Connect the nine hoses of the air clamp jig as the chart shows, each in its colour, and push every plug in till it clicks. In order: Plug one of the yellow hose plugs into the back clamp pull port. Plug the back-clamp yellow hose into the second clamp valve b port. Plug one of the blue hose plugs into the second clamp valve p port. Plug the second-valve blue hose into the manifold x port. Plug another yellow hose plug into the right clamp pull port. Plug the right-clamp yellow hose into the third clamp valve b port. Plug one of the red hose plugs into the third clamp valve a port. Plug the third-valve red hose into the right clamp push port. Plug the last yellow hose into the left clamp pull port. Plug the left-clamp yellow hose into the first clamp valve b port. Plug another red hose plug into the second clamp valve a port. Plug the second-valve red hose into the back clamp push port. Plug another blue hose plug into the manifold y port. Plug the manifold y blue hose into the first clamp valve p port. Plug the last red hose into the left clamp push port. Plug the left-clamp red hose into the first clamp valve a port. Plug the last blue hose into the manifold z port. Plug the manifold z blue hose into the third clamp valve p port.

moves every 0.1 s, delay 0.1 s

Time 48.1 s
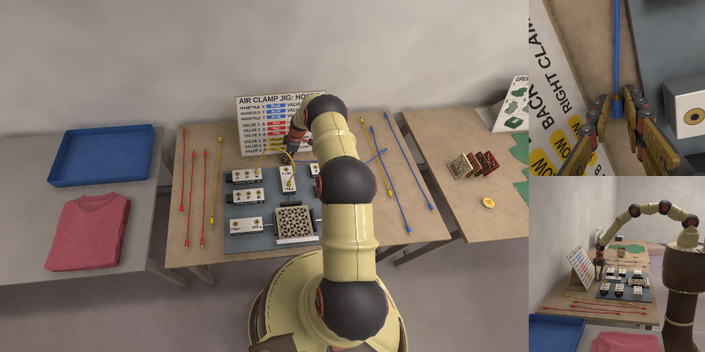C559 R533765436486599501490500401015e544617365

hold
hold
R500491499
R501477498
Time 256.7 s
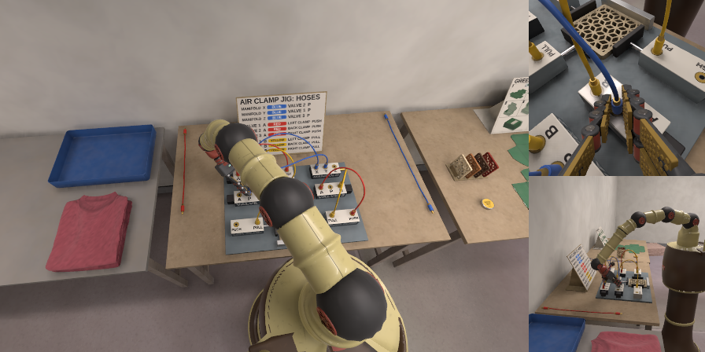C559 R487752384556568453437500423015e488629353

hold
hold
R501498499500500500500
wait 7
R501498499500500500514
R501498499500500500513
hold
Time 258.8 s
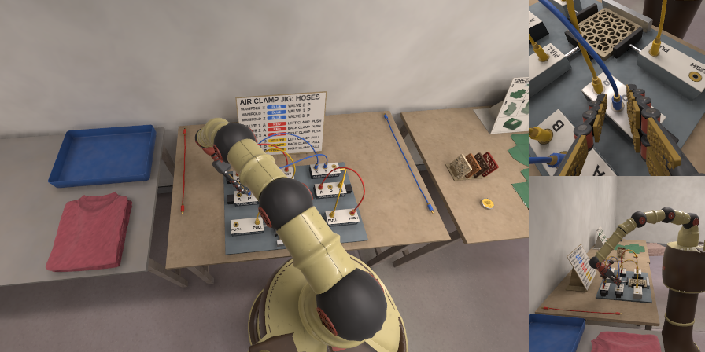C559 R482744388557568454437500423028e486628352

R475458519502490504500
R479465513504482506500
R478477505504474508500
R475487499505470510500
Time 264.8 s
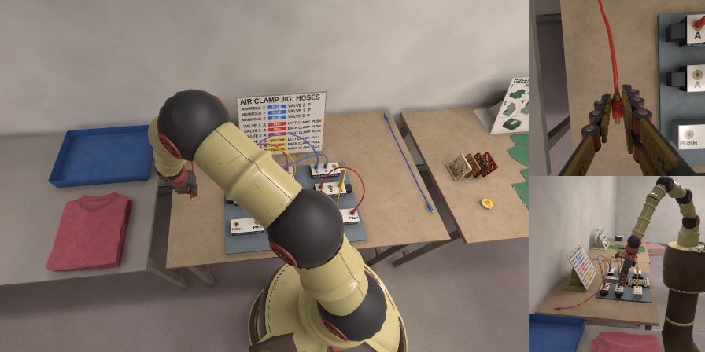C559 R435724370497596527600500508015e481569315

R532492491514502500500
R531498491514502500500
R533501491515502501500
R536501489517502501500
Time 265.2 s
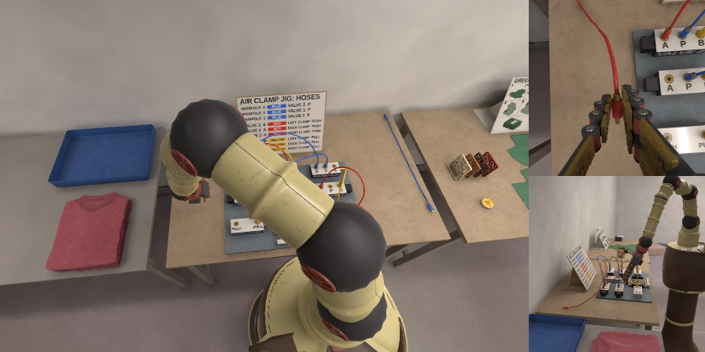C559 R448722366498589545600499506015e490568304

R540502486519502501500
R541501485518502501500e516516476
R540500485515502501500
R536510485511502500500
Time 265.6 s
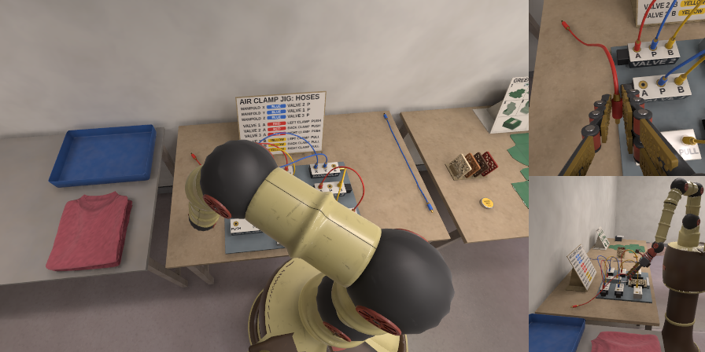C559 R463723361498576565600500503015e498574294

R533523485510502500500
R526534486508501500500e485536502
R517538488505500500500
R509533491502500500500e477531509
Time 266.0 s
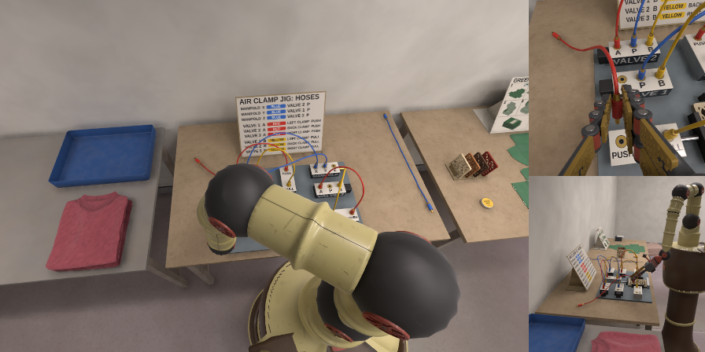C559 R473736356500569573600499501015e494586293

R504523494e481522508
R502511496e489512505
Re496506502
R502498498
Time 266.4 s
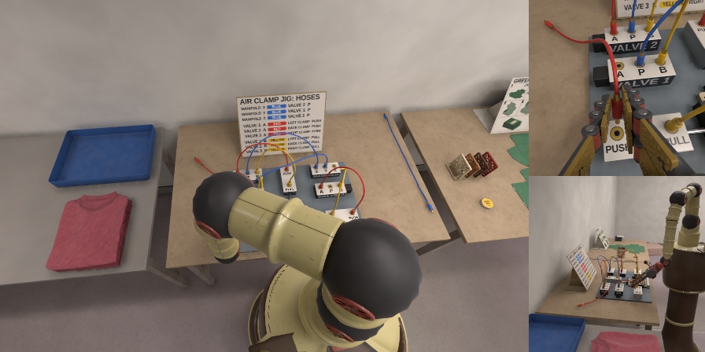C559 R475743354499568573600499501015e490592294

hold
hold
hold
R501499500
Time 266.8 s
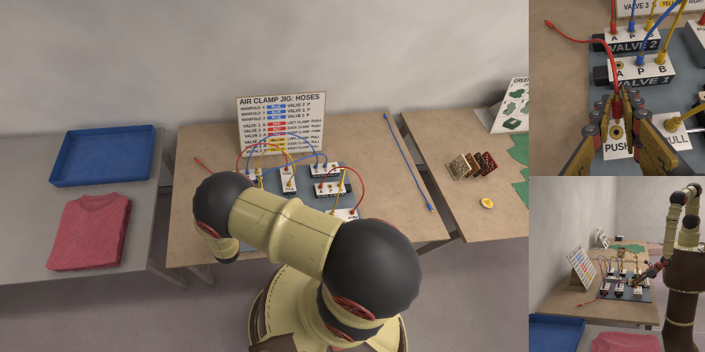C559 R474743354499568573600500501015e490592294

R500499500
hold
hold
hold
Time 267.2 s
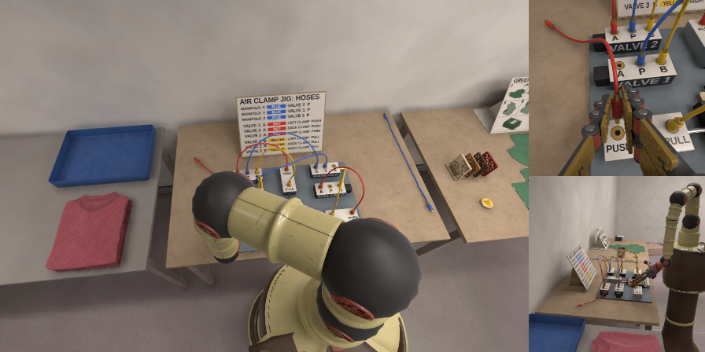C559 R474743354499568573600500501015e489592294

R501507496
R501515493
R502517493
R500512496
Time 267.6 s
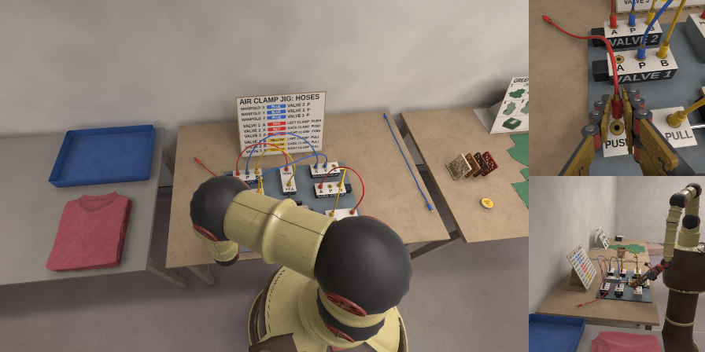C559 R474749352500568573600499501015e487597294

R501506498
hold
hold
hold
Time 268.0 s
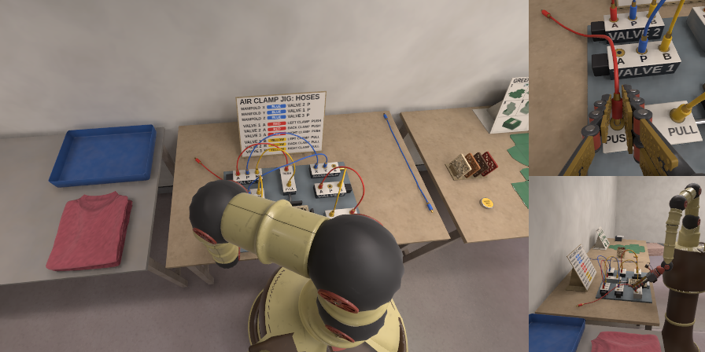C559 R474750352499569573600500501015e487599294

R502500498
R502501496
R503501492
R503500488
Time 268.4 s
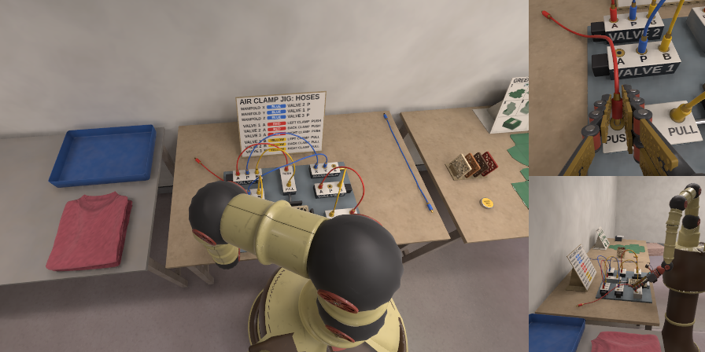C559 R474750350499567574600500501015e486600293

R503500485
R503502484
R504506487
R504509491
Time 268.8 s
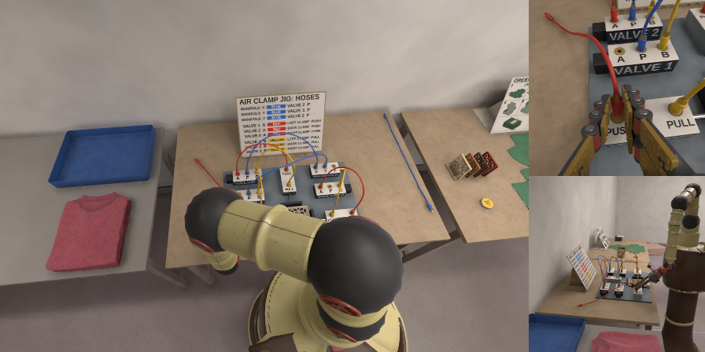C559 R474750347499567574600500501015e484600290

R504509495
R504508497
R504509499
R504509500
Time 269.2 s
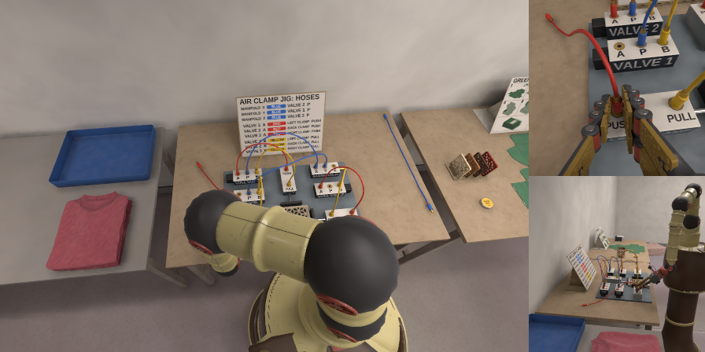C559 R473751347499567574600500501015e484601291

hold
hold
hold
R504504500
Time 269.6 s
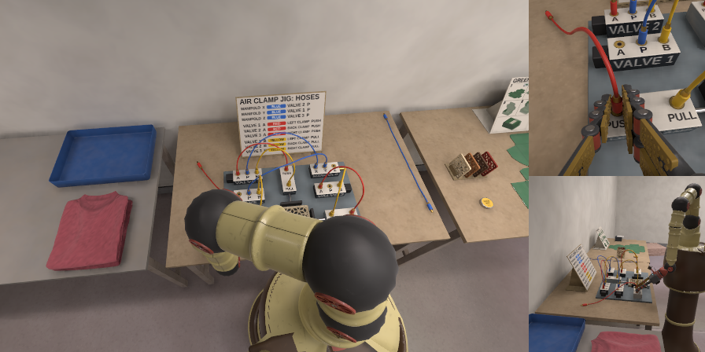C559 R474752348499567574600500501015e484602292

R503501500
R501497500
hold
hold
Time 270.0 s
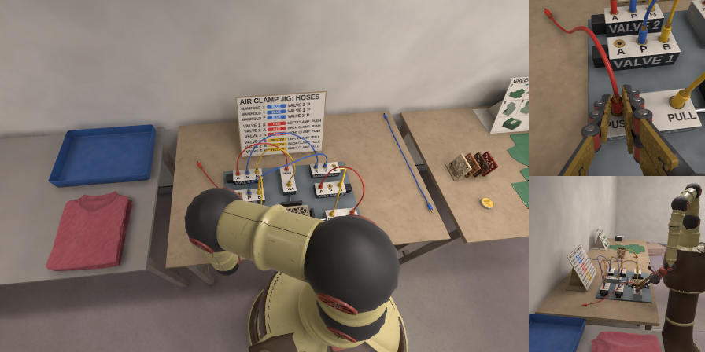C559 R474752347499569573600499501015e485600291

hold
hold
hold
R501496501
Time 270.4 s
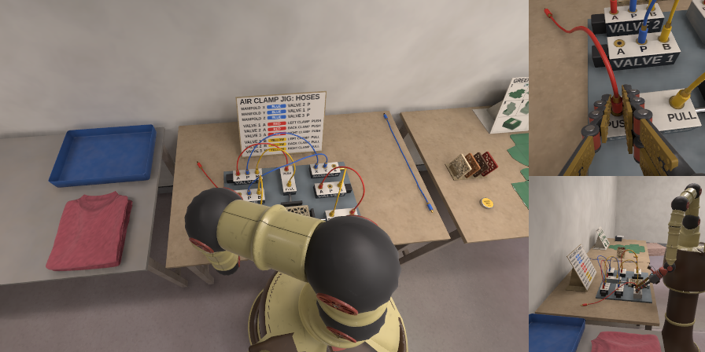C559 R474752347499569573600500501015e485601291

R501495501
hold
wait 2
R501498499500500500500
hold
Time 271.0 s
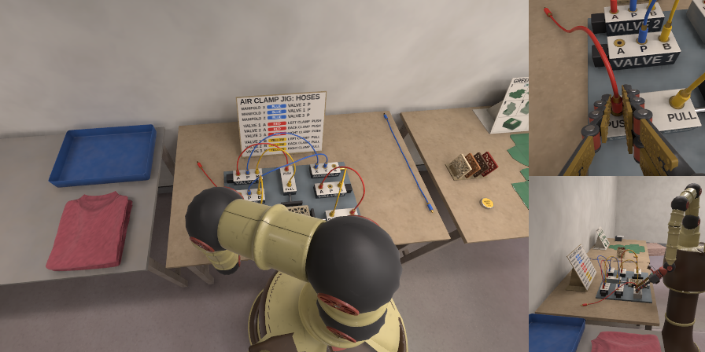C559 R474752347499569572600500501015e486600291

hold
hold
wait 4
R501498499500500500514
R501498499500500500513
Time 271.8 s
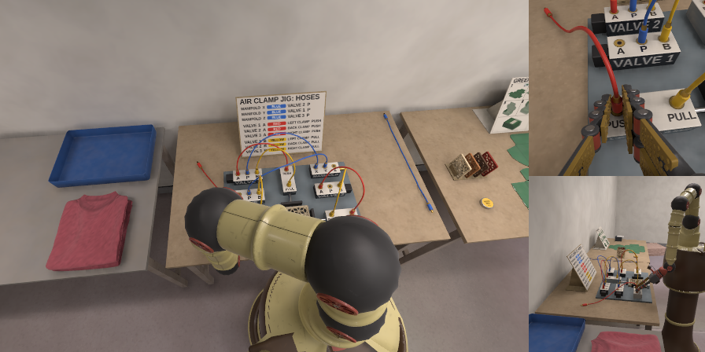C559 R474752347499569573600499501015e485600291

hold
hold
hold
hold
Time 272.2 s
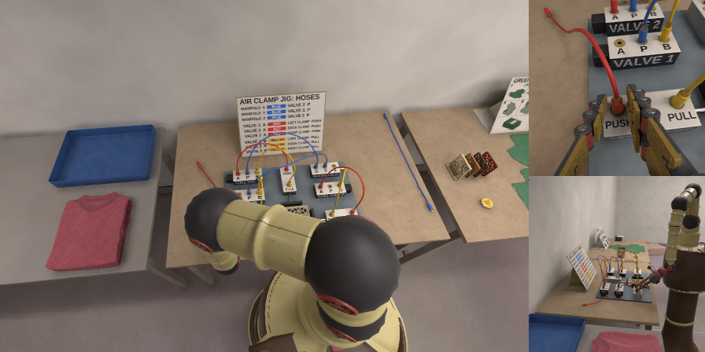C559 R474752347499569573600499501028e485600291

R501496498
R501485490501500500500
R501473482
R501464478
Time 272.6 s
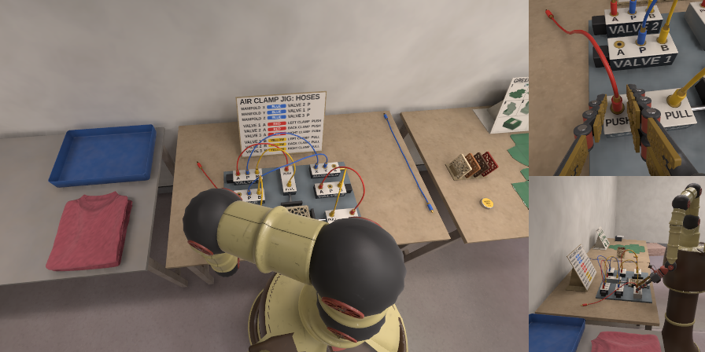C559 R474745342499568573600499502028e486595287

R502461483500501500500
R502460500499504500500
R501463518497508500500
R497470534494515501500
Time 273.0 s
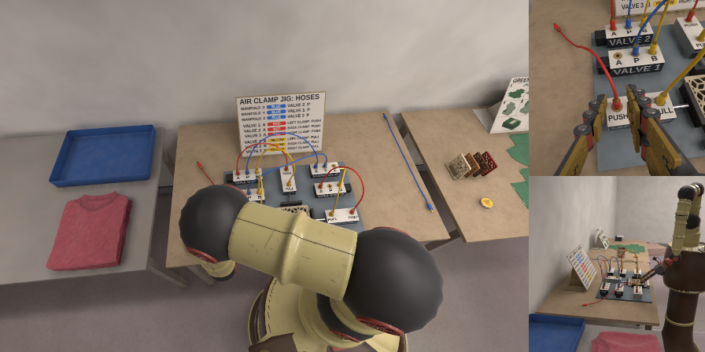C559 R474729345504570571600500494028e490580286

R493478540492523501500
R489486540490529502500
R485493536489531503500
R482497533489532505500
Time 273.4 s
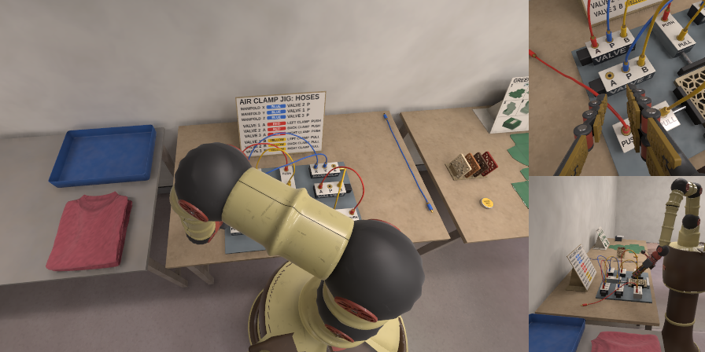C559 R470725358524579556592500460028e486573298

R481500532490532506500
R481502531491532507500
R481504530491532509500
R480504530493533510500
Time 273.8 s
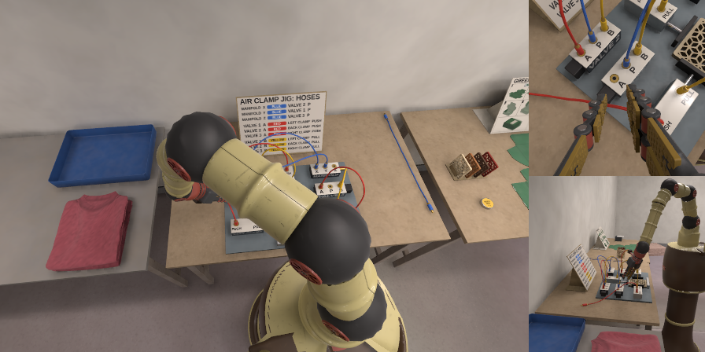C559 R462727371536588530564500423028e482577314

R480504530494532511500
R479505530495532511500
R479505530496532512500
R479506530498532513500
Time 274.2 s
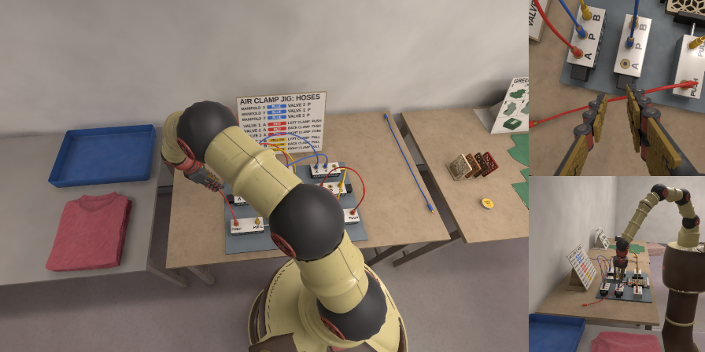C559 R453729384530595506523499403028e482586327

R479506531500532513500
R479505531501532513500
R479505531502532513500
R479505531504531512500
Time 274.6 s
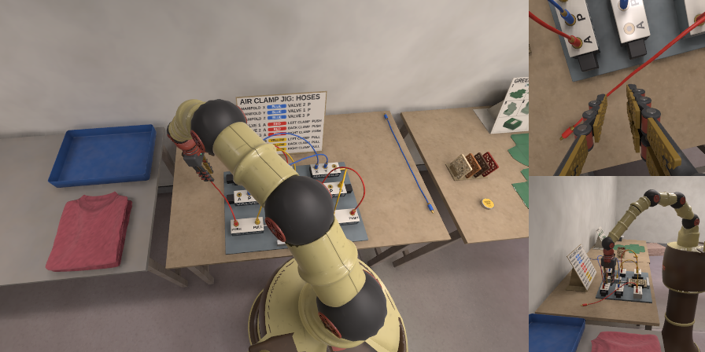C559 R443732397513599496477500403028e484594337

R479506531505531512500
R479505533507532512500
R479507534508532510500
R476510539508529509500
